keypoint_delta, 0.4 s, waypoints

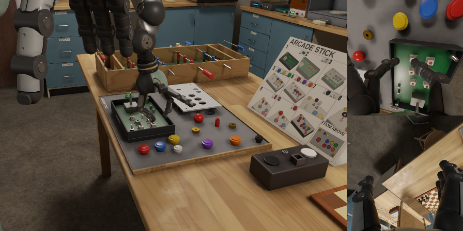R -93 90 310, 0 100 0, 23 0 97, 126, tips 0 -75 145, 23 74 147, 0 74 147, -23 74 147. L -37 432 894, 19 98 2, -92 19 -34, 22, tips 0 21 145, 23 -103 129, 0 -19 147, -23 -101 131. Base. Camera 507, 1 44 90, 100 -2 0

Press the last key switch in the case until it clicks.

R500500500 L502500499503500512494501510t500500500i500501500m500500499r500497497 B500500500
